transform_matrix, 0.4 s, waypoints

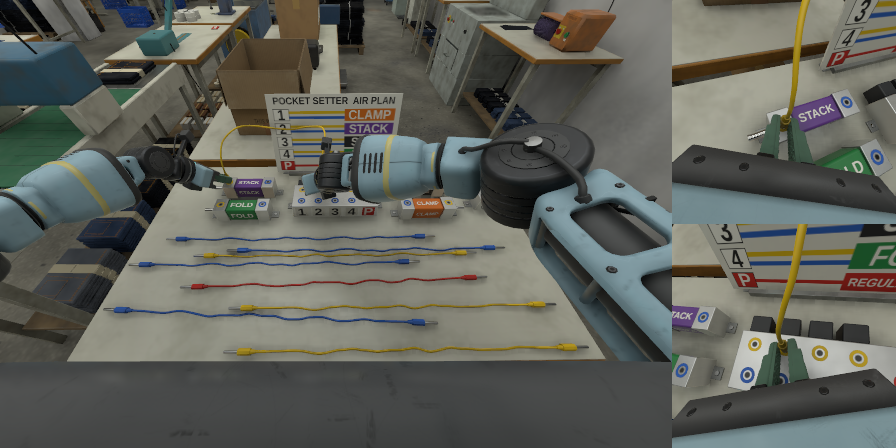R 680 49 872, 63 23 -74, 34 -94 0, 12. L 714 338 869, 59 -34 -73, -50 -87 0, 12. Base. Head 0 52. Camera 176 0 1336, 61 0 -79, 0 -100 0
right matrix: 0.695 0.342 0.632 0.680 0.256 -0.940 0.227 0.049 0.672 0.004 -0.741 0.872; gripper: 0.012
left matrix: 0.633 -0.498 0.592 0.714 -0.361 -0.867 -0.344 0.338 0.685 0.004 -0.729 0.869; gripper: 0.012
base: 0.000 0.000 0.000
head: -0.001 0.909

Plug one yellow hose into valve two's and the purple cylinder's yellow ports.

right matrix: 0.695 0.341 0.633 0.679 0.256 -0.940 0.226 0.049 0.672 0.005 -0.741 0.873; gripper: 0.028
left matrix: 0.633 -0.498 0.592 0.713 -0.361 -0.867 -0.344 0.338 0.685 0.004 -0.729 0.870; gripper: 0.028
